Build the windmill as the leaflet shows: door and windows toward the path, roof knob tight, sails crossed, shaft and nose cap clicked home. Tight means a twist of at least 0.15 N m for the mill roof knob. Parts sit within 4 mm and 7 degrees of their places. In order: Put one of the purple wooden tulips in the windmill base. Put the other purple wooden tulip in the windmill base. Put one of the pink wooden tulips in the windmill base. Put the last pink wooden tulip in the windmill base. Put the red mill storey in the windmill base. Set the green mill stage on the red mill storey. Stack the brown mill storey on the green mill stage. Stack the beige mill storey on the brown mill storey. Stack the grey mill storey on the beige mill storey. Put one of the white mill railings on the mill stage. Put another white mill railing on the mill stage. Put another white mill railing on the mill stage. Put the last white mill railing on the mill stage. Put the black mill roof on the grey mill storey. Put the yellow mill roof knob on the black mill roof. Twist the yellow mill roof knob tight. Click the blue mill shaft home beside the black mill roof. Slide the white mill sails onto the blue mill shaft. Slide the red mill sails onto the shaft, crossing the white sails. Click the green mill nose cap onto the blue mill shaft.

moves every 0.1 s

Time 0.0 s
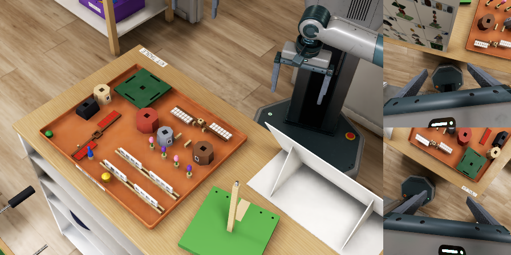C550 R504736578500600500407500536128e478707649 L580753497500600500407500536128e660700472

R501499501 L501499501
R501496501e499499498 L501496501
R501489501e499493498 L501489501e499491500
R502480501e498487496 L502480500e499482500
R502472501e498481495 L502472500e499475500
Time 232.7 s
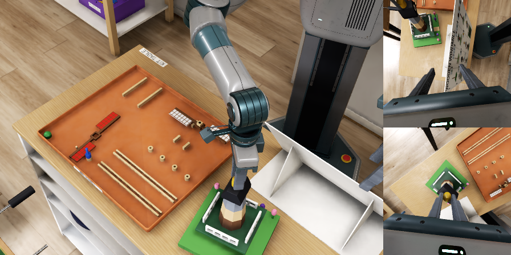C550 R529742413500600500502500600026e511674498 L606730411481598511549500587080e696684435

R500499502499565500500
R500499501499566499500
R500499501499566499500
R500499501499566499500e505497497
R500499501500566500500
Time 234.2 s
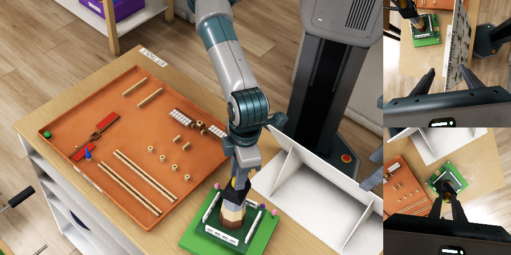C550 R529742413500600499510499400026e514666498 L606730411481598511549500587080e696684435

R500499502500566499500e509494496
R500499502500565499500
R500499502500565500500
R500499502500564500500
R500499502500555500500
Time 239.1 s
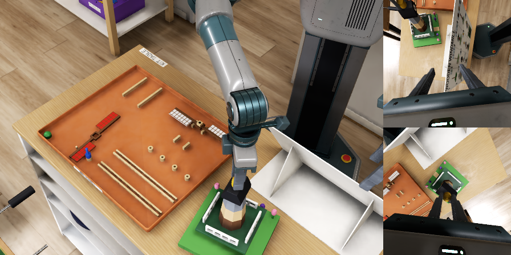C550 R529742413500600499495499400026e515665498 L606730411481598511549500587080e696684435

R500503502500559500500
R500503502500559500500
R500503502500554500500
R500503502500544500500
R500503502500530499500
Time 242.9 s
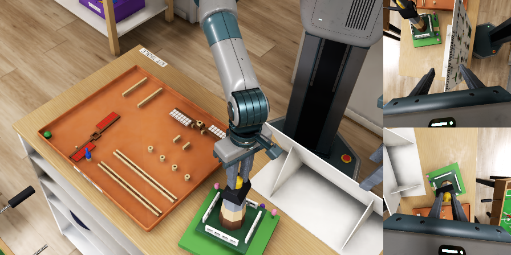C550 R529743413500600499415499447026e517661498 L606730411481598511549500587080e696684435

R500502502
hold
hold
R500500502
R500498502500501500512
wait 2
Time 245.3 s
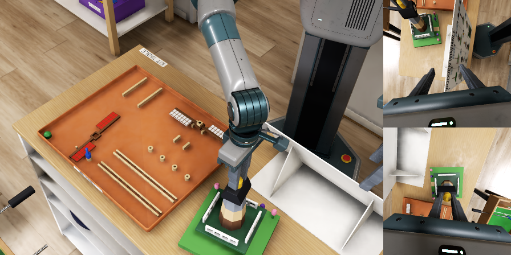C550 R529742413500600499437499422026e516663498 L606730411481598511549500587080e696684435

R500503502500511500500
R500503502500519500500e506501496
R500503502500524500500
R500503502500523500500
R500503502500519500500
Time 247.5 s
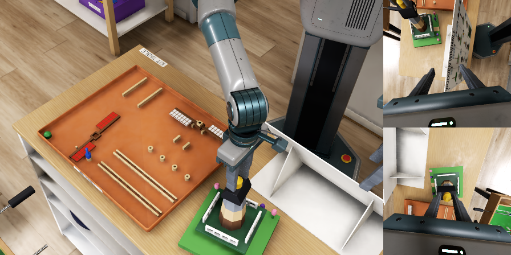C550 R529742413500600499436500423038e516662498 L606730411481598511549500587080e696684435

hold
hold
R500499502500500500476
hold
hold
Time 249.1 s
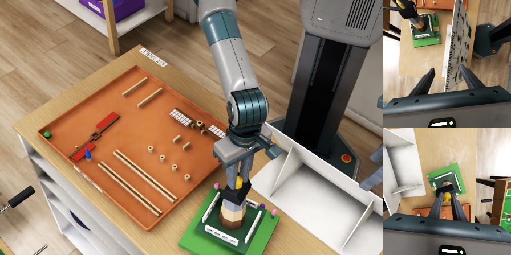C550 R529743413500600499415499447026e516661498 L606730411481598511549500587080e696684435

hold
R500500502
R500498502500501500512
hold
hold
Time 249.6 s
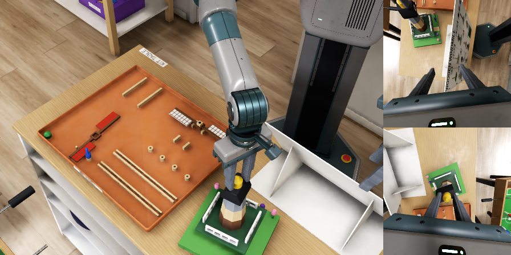C550 R529742413500600499415499448038e517661498 L606730411481598511549500587080e696684435

hold
R500498502500498500500
R500499502500488500500
R500499502500475500500
R500500502500458500500
R500499502500444501500
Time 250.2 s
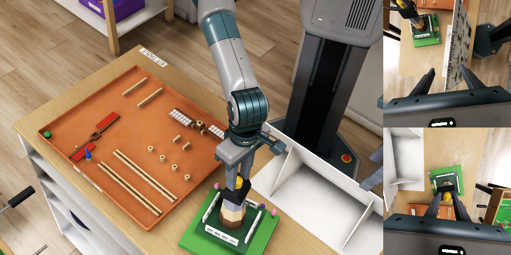C550 R529742413500600499431499428038e516662498 L606730411481598511549500587080e696684435

R500499502500436501500
R500499502500433501500
R500499501500432500500
R500500501500432500500e501511496
R500500501500432500500
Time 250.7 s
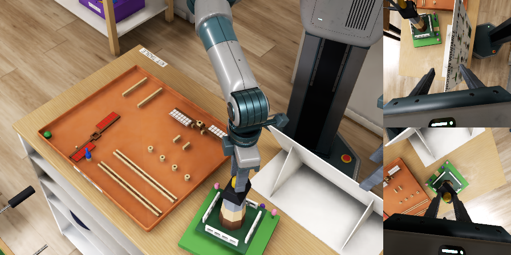C550 R529742413500600500525500403038e514666498 L606730411481598511549500587080e696684435

R499499501499434500500
R500499502499443500500
R500499502500456500500
R500499502500474501500
hold
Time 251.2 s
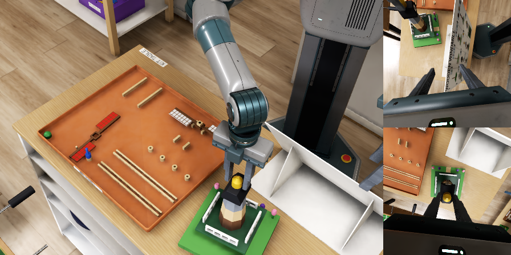C550 R529742413500600500587500450038e513669498 L606730411481598511549500587080e696684435

hold
hold
hold
R500499502500500499476
hold
hold
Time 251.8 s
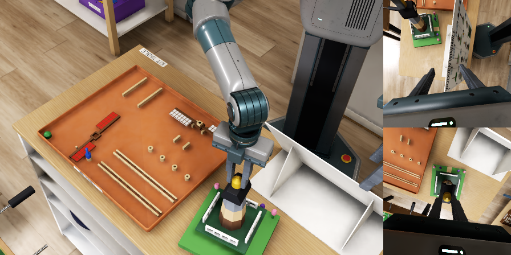C550 R529742413500600499588500452026e513669498 L606730411481598511549500587080e696684435

hold
R500500502500506500500
R500500502500517500500
R500501502500534500500
R500502502500551500500
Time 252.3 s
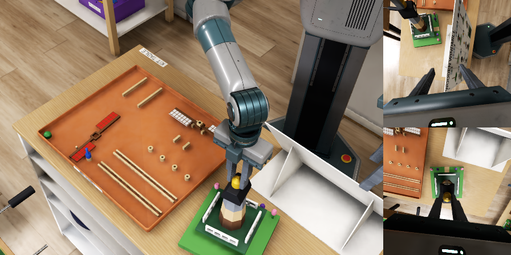C550 R529742413500600499574500432026e513668498 L606730411481598511549500587080e696684435

R500502501500563500500
R500503501500568500500e509496497
R500503501500570500500
R500502501500570499500
R499502501500570499500
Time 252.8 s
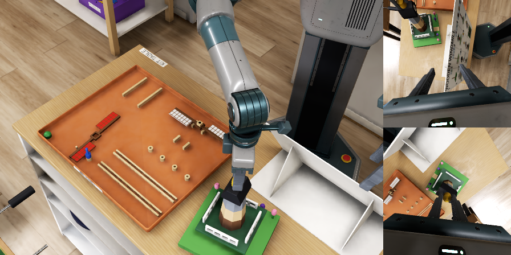C550 R529743413500600499481499402026e515665498 L606730411481598511549500587080e696684435

R499501502500570499500
R499501502500564500500
R500501502500553500500
R500500502500536500500
hold
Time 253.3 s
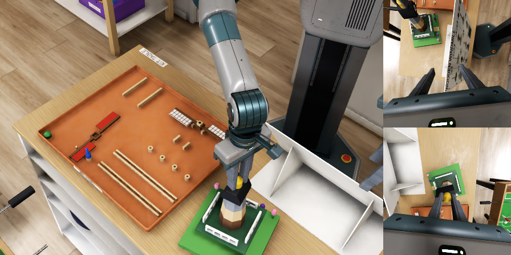C550 R529743413500600499417500444026e516662498 L606730411481598511549500587080e696684435

R500500502500508500500
hold
hold
hold
R500498502
R500497502500501500512
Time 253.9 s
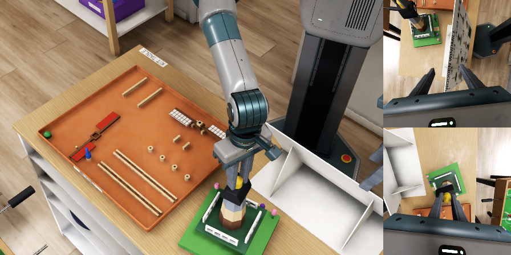C550 R529743413500600499415500447028e517662498 L606730411481598511549500587080e696684435

R500496502
hold
hold
R500499502500498500500
R500499502500488500500
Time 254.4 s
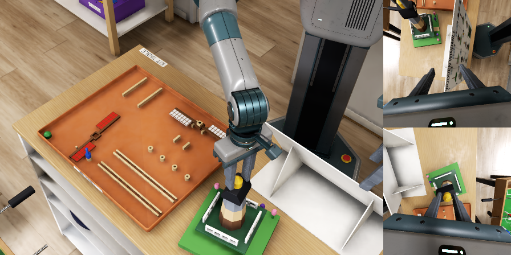C550 R529742413500600499415500447038e517661498 L606730411481598511549500587080e696684435

R500499502500475500500
R499499502500458500500
R499499501500444500500
R499500502500436500500e499511497
R500500502499433501500
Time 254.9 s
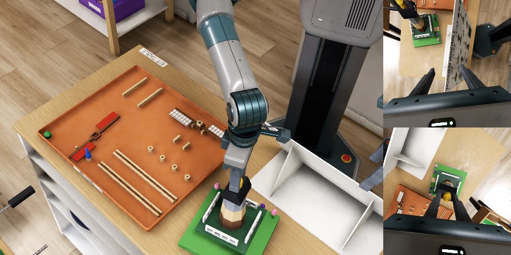C550 R529742413500600500473500404038e515664498 L606730411481598511549500587080e696684435

R500499502499432501500
R501499502499431501500
R500499501500431500500
R500499501500434500500
R500499501500444500500
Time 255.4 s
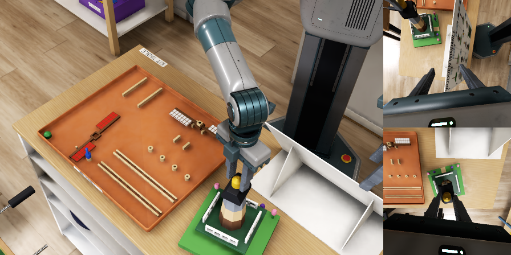C550 R529742413500600499569499428038e513668498 L606730411481598511549500587080e696684435

R500499502500457500500
R500499502500474500500
hold
hold
hold
hold
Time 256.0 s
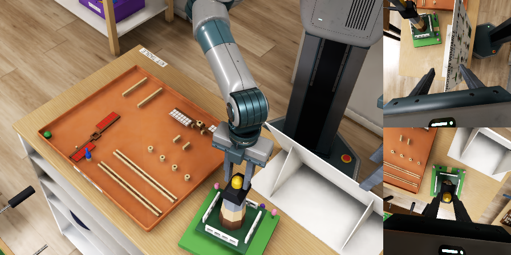C550 R529742413500600499588500452038e512669498 L606730411481598511549500587080e696684435

R500499502500500500476
hold
hold
hold
R500500502499506500500
R500500502500517500500
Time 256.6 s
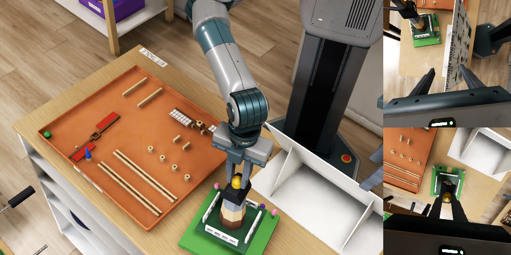C550 R529742413500600499587500451026e512669498 L606730411481598511549500587080e696684435

R500501502500534500500
R500501501500551500500e508497496
R500502501500562500500
R500502501500568500500
R500502502500570500500
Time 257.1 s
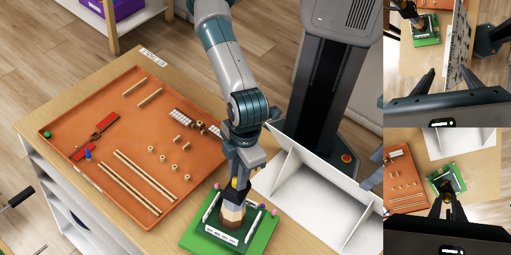C550 R529743413500600499542499409026e514666498 L606730411481598511549500587080e696684435

R500502501500570500500
R500502502499569499500
R500501502500569499500
R499501502500563499500e510495495
R499501502500552500500
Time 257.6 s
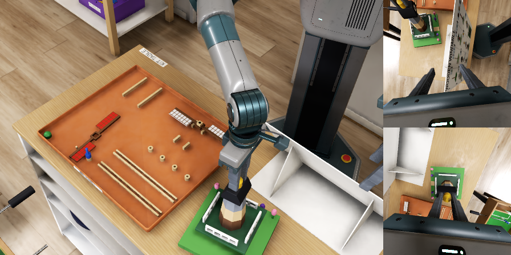C550 R529743413500600499436500424027e516663498 L606730411481598511549500587080e696684435

R500500502500536500500
R500500502500520500500
hold
hold
hold
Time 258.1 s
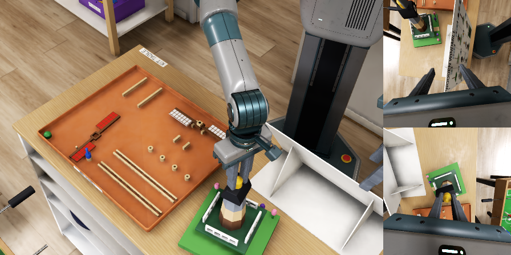C550 R529743413500600499415500447025e517661498 L606730411481598511549500587080e696684435

R500498502
R500496502500501500513
hold
hold
hold
R500499502500498500500
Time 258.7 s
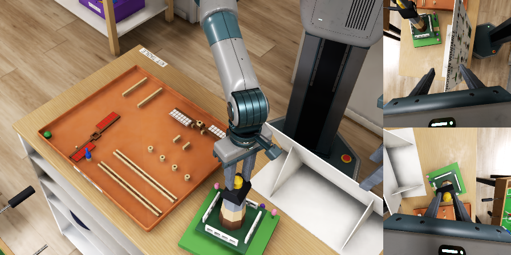C550 R529742413500600499415500448038e517661498 L606730411481598511549500587080e696684435

R500499502500488500500
R500499502500475500500
R499499502500458500500
R499499502500444500500
R499499501499436500500
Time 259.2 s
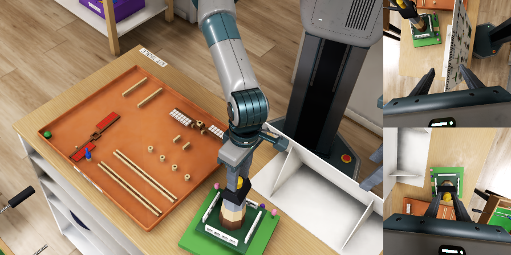C550 R529742413500600500445500416038e516663498 L606730411481598511549500587080e696684435

R500500502499433501500
R500499501499432501500
R501499502500431501500
R500499502500431500500
R500500502500434500500
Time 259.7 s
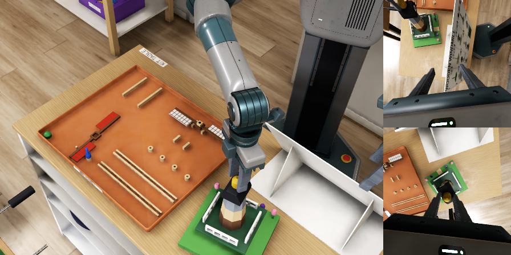C550 R529742413500600499545499411038e513667498 L606730411481598511549500587080e696684435

R499499502500444500500
R500500502500457500500
R500499501500474500500
hold
hold
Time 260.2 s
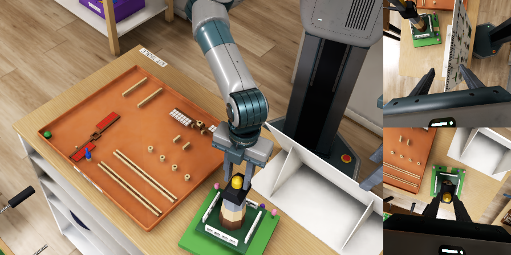C550 R529742413500600500588500452038e512670498 L606730411481598511549500587080e696684435

hold
hold
R500499502499500500475
hold
hold
R500499502500500500500
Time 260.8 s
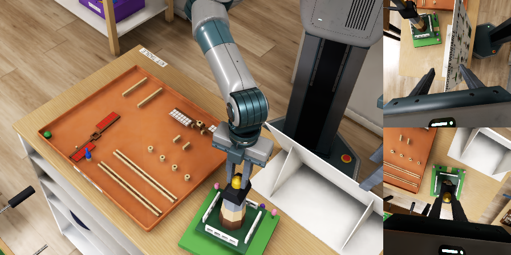C550 R529743413500600499588499452026e512669498 L606730411481598511549500587080e696684435

R500499502500506500500
R500500502500517500500e507499495
R500500501500534500500
R500501501500551500500
R500502501500563500500
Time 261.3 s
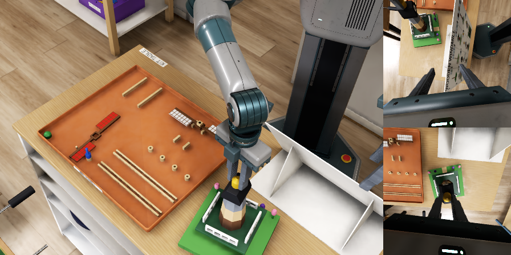C550 R529743413500600499560500420027e513668498 L606730411481598511549500587080e696684435

R500502501500567500500
R500502502500569499500
R500502501500570500500
R499501502500570500500
R499501502500570500500
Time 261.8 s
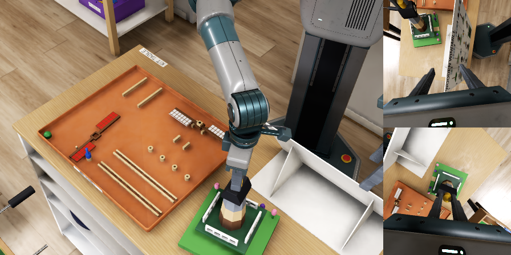C550 R529743413500600499471499404027e515665498 L606730411481598511549500587080e696684435

R500501502500563499500e509494497
R500500502500552499500
R500500502500536500500
hold
R500500502500508500500
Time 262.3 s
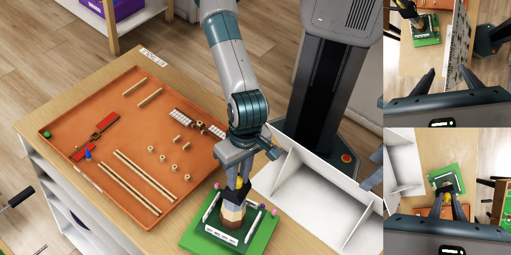C550 R529743413500600499416500446026e517661498 L606730411481598511549500587080e696684435

hold
hold
R500498502
R500496502500501500519 L498499501500500500470
L488500502500499501500
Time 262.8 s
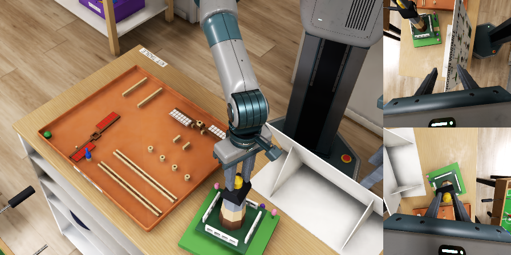C550 R529743413500600499415500447045e517661498 L606730411481598511549500587051e696684434

R500494502 L474501503500498502500
R500486502 L455502504501496503500
R498475502 L440501504501494505500
R493471505 L429498504502492506500
R487475510 L425495504502491508500
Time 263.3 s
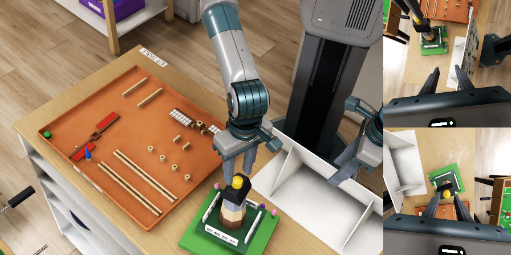C550 R528735414500600499415500448044e517658499 L583730412474596511542500591050e681684433

R480485515 L422492504502490508500
R475495518500500500487 L422491504502490508500
R469504521 L422490504503490508500
R463509524 L424490504503491508500
R454514530 L430492504502494506500
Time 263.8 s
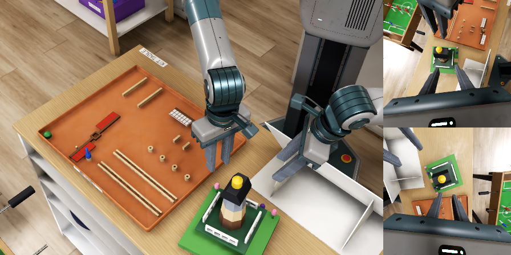C550 R515735422500600499415500448031e508655506 L549727413462592512528499596050e655684436

R446519537 L437495504500496504500
R439524541 L447499504
R437526543 L457504503499499501500
R437528542 L471510502
R438528541499501500500 L483514500
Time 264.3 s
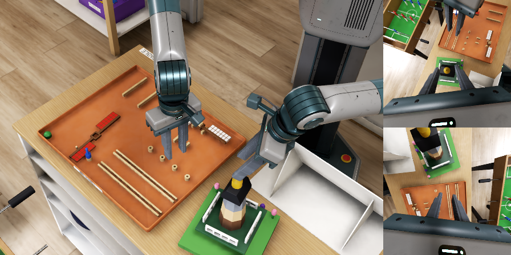C550 R487746440500600499415500448031e489659522 L528729414460591512527499596050e631683445

R439529539495502498500e458529545 L494514500
R439528537489504497500e455532556 L499511500
R439529537484506495500
R439529536480507493500
R440530535479508491500 L502499502
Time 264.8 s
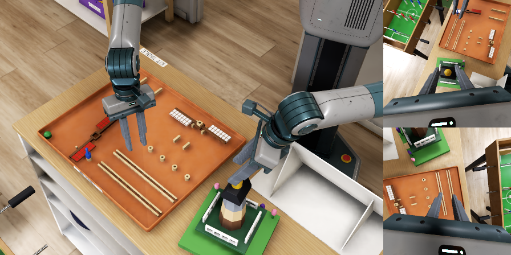C550 R460760456507597479411496455031e470672549 L527733414460591511526500596050e629685445

R441530534478508491500
R442530533478508490500
R442530533478508490500
R444529533479507490500
R447528531480507491500
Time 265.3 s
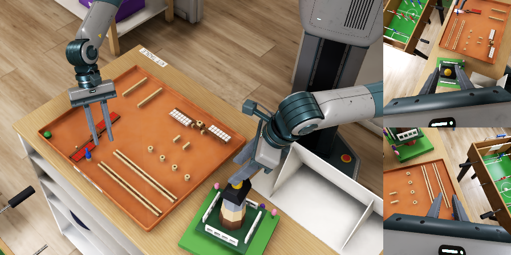C550 R434774470517584448406498466031e462691577 L527733414460591511526500597050e630685445

R454527528484505493500
R461525523488504495500
R472523517493502497500
R481521512
R491518508
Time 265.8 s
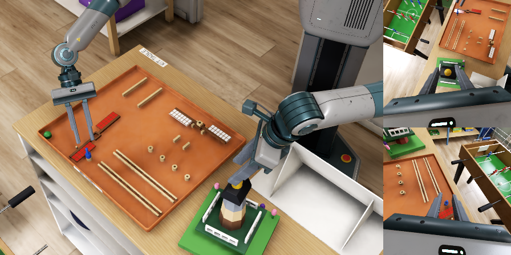C550 R420785479520574436405500470031e462704580 L527733414460591511526500596050e630685445

R497513504
R500507502
R501502501
hold
hold
hold
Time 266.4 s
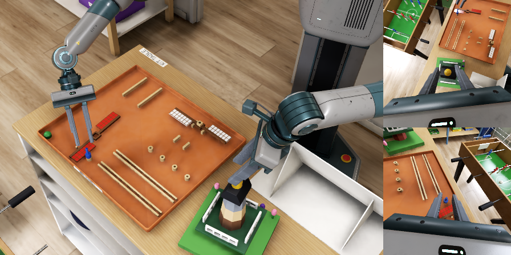C550 R418789480520574436404500470031e462707579 L527733414460591511526500596050e630685445

hold
R502498500
R503497499 L503499501
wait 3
R502498501 L502499502
hold
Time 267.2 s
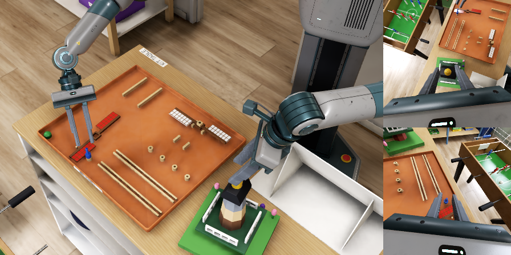C550 R419788479520574436404500470031e462707579 L527733414460591511526500596050e630685445

hold
hold
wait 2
R502507500
R502516499
R502522499500501500500
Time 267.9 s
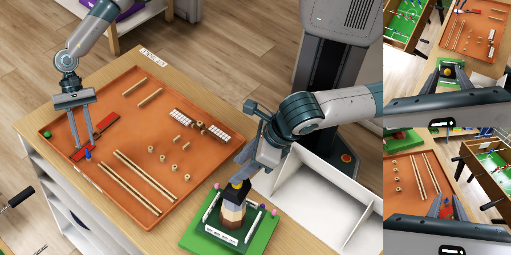C550 R419792479520574436404500470031e462708578 L527733414460591511526500596050e630686445

R501521499
R502517500
R502511501
R502505501
hold
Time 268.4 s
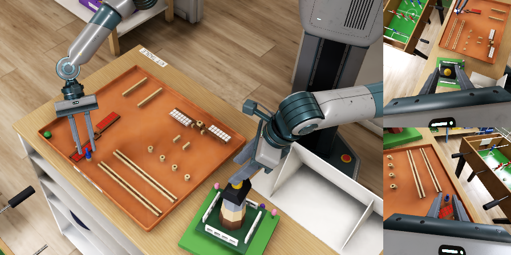C550 R419798479519574436404500471031e463712575 L527733414460591511526500596050e630685445

hold
hold
R502498501500500500469
hold
hold
hold
